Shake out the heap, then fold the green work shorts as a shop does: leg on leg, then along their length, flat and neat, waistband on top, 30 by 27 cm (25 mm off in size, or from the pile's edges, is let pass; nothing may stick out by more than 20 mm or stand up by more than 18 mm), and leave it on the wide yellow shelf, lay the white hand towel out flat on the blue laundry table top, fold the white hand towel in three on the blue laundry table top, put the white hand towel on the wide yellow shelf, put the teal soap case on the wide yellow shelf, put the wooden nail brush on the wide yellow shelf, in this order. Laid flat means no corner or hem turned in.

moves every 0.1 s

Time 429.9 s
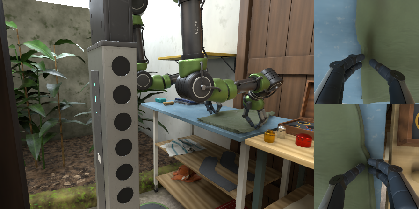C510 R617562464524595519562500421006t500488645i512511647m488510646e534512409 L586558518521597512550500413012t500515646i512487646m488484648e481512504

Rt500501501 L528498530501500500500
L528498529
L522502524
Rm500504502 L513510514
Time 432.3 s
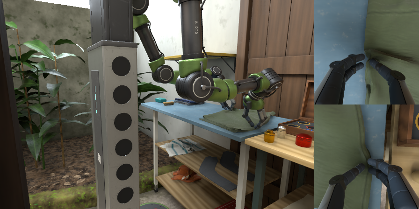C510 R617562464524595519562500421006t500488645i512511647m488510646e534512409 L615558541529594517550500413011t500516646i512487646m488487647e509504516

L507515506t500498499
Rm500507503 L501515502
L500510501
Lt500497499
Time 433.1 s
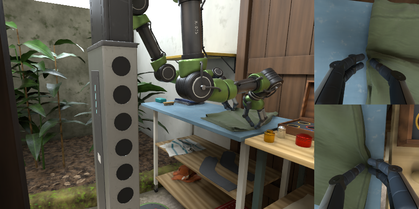C510 R617562464524595519562500421006t500488645i512511647m488510646e534512409 L620558544532593518550500413012t500516646i512487646m488487647e512503517

L529495518504500494500
R499503499m500509503 L520507513
L508515505t500496499
Rm500509503 L501514501
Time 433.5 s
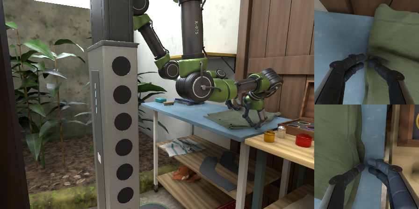C510 R617562464524595519562500421006t500488645i512511647m488511646e534512409 L627560549536591521550500413008t500512645i512487646m488487647e518499520

L499509500t500499500
R499503499
L503497501501500499500t500501500
L509487504501500498500t500502500
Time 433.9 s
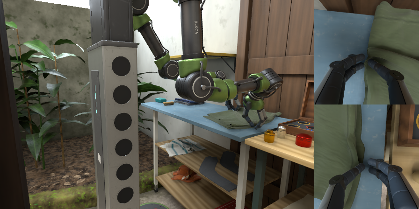C510 R617562464524595519562500421006t500488645i512511647m488511646e534512409 L627561549537590522550500413007t500511645i512487646m488487647e518499520

L519482510502500496500
L530484517504500494500t500502500
L530495517504500494500t500502501
L519507511
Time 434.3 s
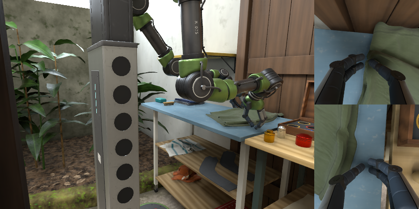C510 R617562464524595519562500421006t500488645i512511647m488511646e534512409 L637558554542587525550500413010t500514645i512487646m488487647e525494523

L507515504
Rm500508504 L500515500
L499509499
L499504499
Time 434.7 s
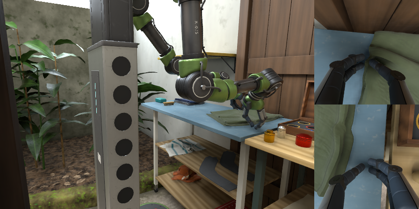C510 R617562464524595519562500421006t500488645i512511647m488511647e534512409 L638562555543587525550500413010t500515646i512487646m488487647e527492524

hold
hold
hold
Rm500509503 L499502499
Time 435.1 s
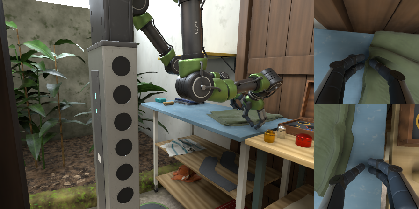C510 R617562464524595519562500421006t500488645i512511647m488511647e534512409 L638562555543587525550500413010t500515646i512487646m488487647e527492524

hold
Rt500499500i500502500m500511503 Lt500501500i500498500m500498500
R499498499t500490500i500510500m500520502 L499498499500500499500t500511499i500490500m500489499
R499490499t500482500i500518500m500532500 L498491498t500522499i500482500m500480499
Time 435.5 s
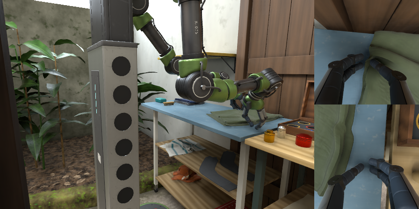C510 R617562464524595519562500421017t500483645i512515647m488519648e534512409 L638562555543586525550500413019t500519645i512483646m488483646e527492524

R499477500t500475500i500523500m500541498 L497480498501500498500t500531498i500477500m500468498
R498465501i500520500m500522498 L496468497501500497500t500528498m500480500
R501460506502502497500m500503499 L493464497501500497500t500519498m500491501
R506463513504504494500m500492500 L492465497501500497500t500501501
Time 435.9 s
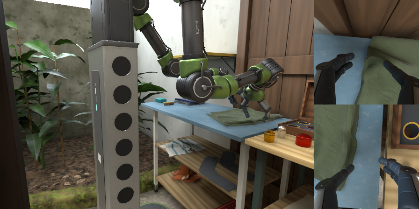C510 R617551465526594520561500421062t500462645i512537647m488545647e534512409 L637551554546585526550500413070t500549643i512463647m488460646e523496522

R512469521505505492500 L491470497502500498500t500492502
R517475527505504492500 L492475497502500498500
R521479531505503493500 L492479497t500494501m500501500
R522481533505503494500 L492481497501500498500
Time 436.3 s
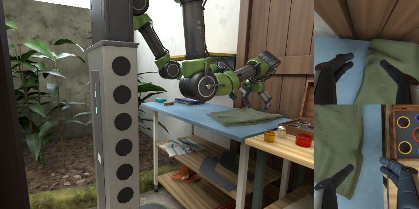C510 R624542474535590524557499418060t500461645i512538647m488539647e537512411 L634543553548583528550500413061t500540646i512463646m488461647e518499520

R522482533504503494500m500499500 L492483497
R522483533504503494500 L492483497
R522484533504503494500 L492483497500500499500
R523484534504503495500 L491483497500500499500
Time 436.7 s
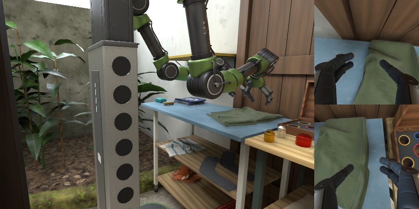C510 R632536486542587526554499416060t500461645i512538647m488538647e544511415 L631537552549582528550500413060t500539646i512463646m488462647e516501519

R523484534503502495500 L491484497
R523484534503502496500 L492483497501500499500
R523484533503502496500 L492484497501500499500
R523484533503502496500 L492484497
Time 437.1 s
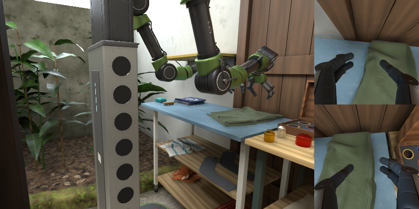C510 R641531499547584528551500414060t500461645i512538647m488538647e553508422 L629531551550582529550500413060t500539646i512463646m488462647e513502518

R520485529503502496500 L492486498
R515488524502501496500 L494488498500500499500
R509492515 L496492499
hold
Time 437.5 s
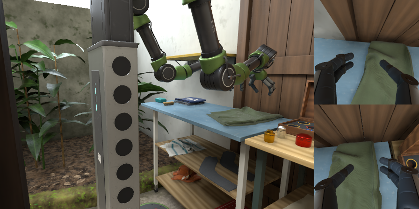C510 R647527507551581529550499413060t500461645i512538647m488538647e558505427 L627528551551581529550500413060t500539646i512463646m488462647e512503518

hold
R499499500501500500500
hold
hold
hold
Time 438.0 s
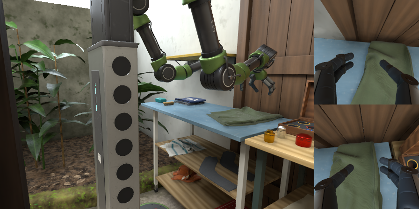C510 R647527507551581529550500413060t500461645i512538647m488538647e559505428 L627528551551581529550500413060t500539646i512463646m488462647e512503518

hold
R492500495500501500500t500494500i500506500m500506500 L493499497t500506500i500493500m500494500
R484500491500502500500t500486500i500514500m500514500 L486500494500501500500t500514500i500485500m500486500
R471501485499503501500t500486500i500514500m500514500 L477500489500502501500t500514500m500486500
R462501481499503501500 L471500486500503501500i500490500
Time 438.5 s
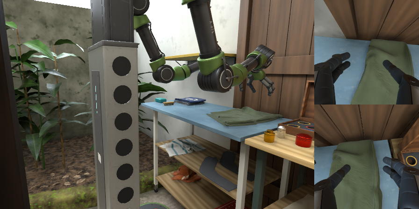C510 R642527504551581528548500412081t500450646i512548647m488549647e555507425 L623528549551581528549500413081t500550646i512451647m488451647e509504517

R457501478499504501500 L467500484500504501500
R456501477500504501500 L466501484500504501500
R456501478500504502500 L467501485499504502500
R456502478499504502500 L467501485499504502500
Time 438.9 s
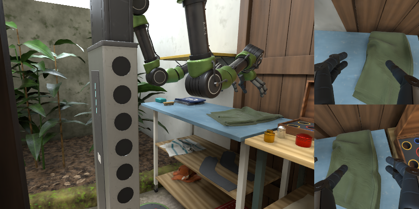C510 R627527497551582526544500410089t500446645i512552647m488552647e542511417 L612528543551582526545500411089t500554646i512448647m488448647e499508513

R457502478499504502500 L467501485499504502500
R457502477499504501500 L466502484500504502500
R456502478499504501500 L466501484500504501500
R456502477499504501500 L466501484499504501500
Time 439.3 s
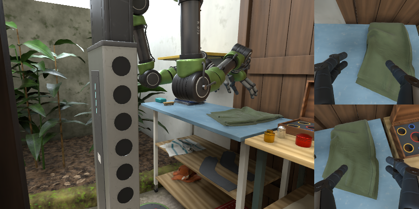C510 R612528489551583522540500408089t500446645i512552647m488552647e529512407 L600529538550583523541501409089t500554646i512448647m488447647e490511509

R456502478499504502500 L467501484499504501500
R458502478499504502500 L468501484499504502500
R464502481499504501500 L473501487500504502500
R472501486500503501500 L479501490
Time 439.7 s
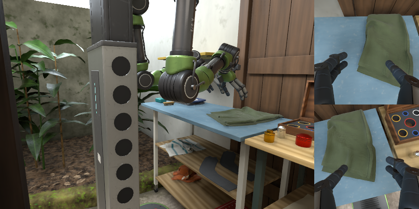C510 R597529481550584519535500406089t500446645i512552647m488552647e519511396 L589529533550584520536500407089t500554646i512448647m488447647e481512505

R483500492 L487500494
hold
R498500499
hold
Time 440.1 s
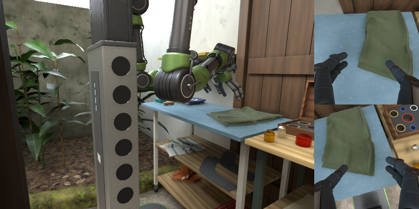C510 R593529479550585518534500406089t500446645i512552647m488552647e516510393 L586529531550584519535501406089t500554646i512448647m488447647e478512504

hold
R501504500499501502500t500505500i500496500m500496500 L502504500499501502500t500496500i500504500m500504500
R503509502499501504500t500512500i500489500m500489500 L505510500498502504500t500489500i500512500m500511500
R506517505498503507500t500512500i500489500m500489500 L511517501498503507500t500489500m500511500
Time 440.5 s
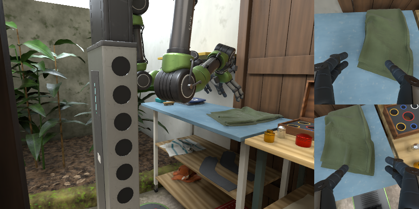C510 R594531479548586517533500406081t500451645i512549647m488549647e517511394 L587531531548586518534500406082t500550646i512451647m488451647e480512505

R508523507497504509500t500512500i500489500m500488500 L514523502497504509500t500489500i500512500m500512500
R509527508497504511500t500512500i500488500m500488500 L516526502497505511500t500488500i500512500m500512500
R508528508497504512500t500512500i500488500m500488500 L517527502496505512500t500488500i500512500m500512500
R508528507496505513500t500512500i500488500m500488500 L516528502496506513500t500488500i500512500m500512500
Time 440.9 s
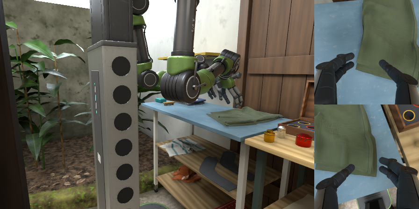C510 R597540482538592512529501404053t500465646i512535647m488535647e522512400 L592540532538592512529501404054t500536646i512466647m488465647e489511509

R508527506496506513500t500512500i500488500m500488500 L515528502496506514500t500488500i500512500m500512500
R507527506496506513500t500512500i500487500m500487500 L512528501496506513500t500487500i500512500m500513500
R505528505497505512500t500512500i500487500m500487500 L510527501496505512500t500487500i500513500m500513500
R504529504t500504499i500497499m500497499 L508528501t500496499i500503499m500503499
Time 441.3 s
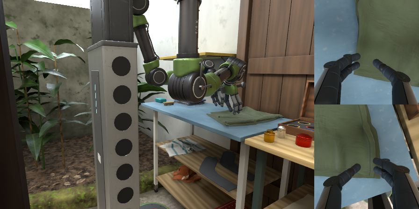C510 R599550484523597505522500402025t500479646i512521647m488521647e528512406 L597550533523597505522500402025t500521646i512479647m488479647e501508514

R503530502t500512496i500491497m500491497 L506529501t500488496i500510497m500510497
R501526501t500503499i500497499m500497499 L503526501t500497499i500503499m500503499
R500520500500500500500t500510497i500491498m500491498 L501519500500500500500t500489497i500508498m500509498
R500511500t500512495i500488497m500488497 L500511500t500502502i500500502m500500502
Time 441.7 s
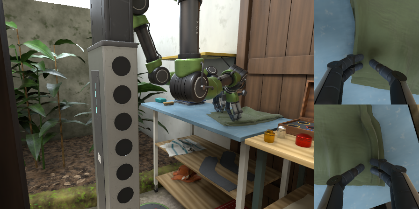C510 R600560485520598504521500402011t500487643i512515645m488515645e529512407 L599560533520598504521500402011t500514644i512486645m488486645e504506515

R500505500t500498501i500501501m500501501 Lt500498500i500502500m500502500
Rt500501500i500498500m500498500 Lt500505502i500498501m500498501
Rt500490505i500506503m500507503 Lt500503501
Rt500494503
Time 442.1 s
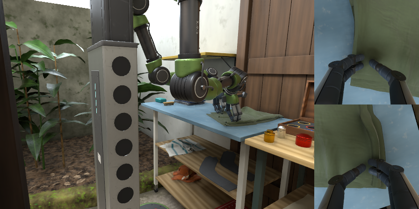C510 R600561485520598504521500402004t500490643i512511645m488511645e529512407 L599561533520598504521499402012t500515645i512486646m488486646e504506515

Li500499501
hold
Ri500501500m500501500
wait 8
L500500500
R500501500 L500501500
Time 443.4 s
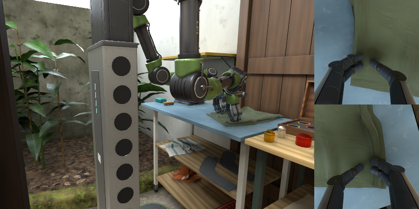C510 R600561485520598504521500402013t500484646i512515647m488515646e529512407 L599561533520598504521499402013t500516645i512485647m488486646e504506515

hold
R500502500 L500501499
L500501499
R499502499
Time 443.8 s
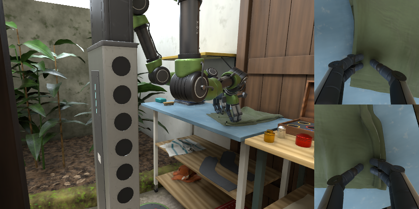C510 R600562485520598504521500402013t500484646i512515647m488514646e529512407 L599562533520598504521499402013t500516645i512485647m488486646e504506515

L499501500m500499501
Rm500501501 L500501500
hold
R500501500m500502501 L500501500m500498501
hold
Rm500502501
hold
R499501498500499500500m500502501 L497501499
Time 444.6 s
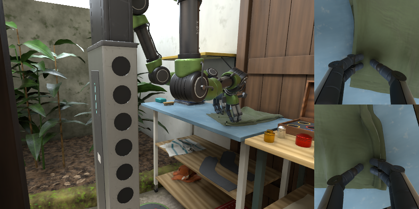C510 R600562485520598504521500402013t500484646i512515647m488514646e529512407 L599562533520598504521500402013t500516645i512485647m488486646e504506515

R497501497t500499500 L494501497500499500500m500497501
R495501494500498500500m500503501 L488502494500498500500
R492502491500497500500m500503502 L483502490500497500500
R490502489500496500500m500504502 L478503488500496500500
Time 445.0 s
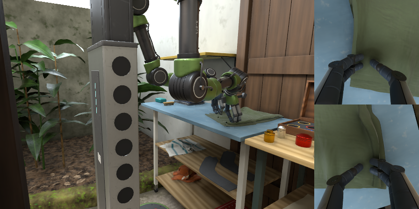C510 R599562484520598504523500403013t500483646i512515647m488513646e528512406 L596562532520598504523500403014t500516645i512485647m488485646e501507514

R489502489500495500500 L476504487500495500500
R489503489500495500500m500505502 L476505487500495500500
R489504489500495500500 L476505487500495500500m500497502
R489504488500495501500m500506502 L476506487500495501500
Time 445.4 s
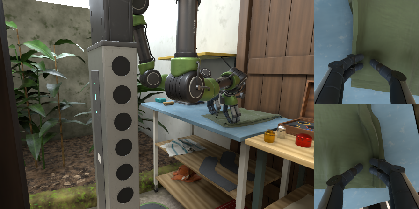C510 R596562480521598506529500404013t500483646i512515647m488513646e525512403 L588562527521598506529500404013t500516645i512485647m488486646e492510510

R488504488500495501500 L475506487499495501500
R488504488500495501500t500501500m500507503 L475507486499495501500
R488504489500495500500m500508503 L475507486499495500500m500495503
R487504489500495500500 L475507486500495501500
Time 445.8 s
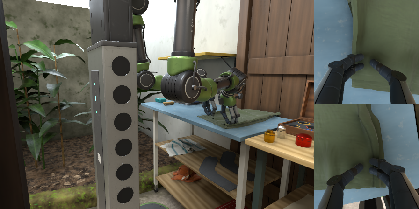C510 R592562477520598508535500406012t500484645i512515647m488513646e522512401 L581562523521598508535500406013t500516645i512485647m488487645e484512506

R487504489500495500500m500509503 L474508486500495501500m500494503
R487505489500495501500m500509503 L474508486499495501500
R487505489499495501500m500509503 L474508486499495501500m500493504
R487505489499495501500m500510504 L474508486499494501500m500492504
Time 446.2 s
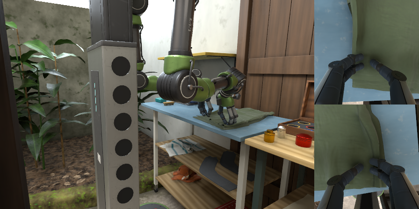C510 R588562473520598509541500409013t500484645i512515647m488514646e518511398 L573562519520598509540500408013t500516645i512485647m488488645e475512503

R487505489500495501500 L474508486499494501500
R486505489500494501500t500499500 L474508485499494501500t500500501m500491505
R486505489500494500500m500510504 L474508485499494501500m500490505
R486505489500494500500 L474508485499494500500m500489505
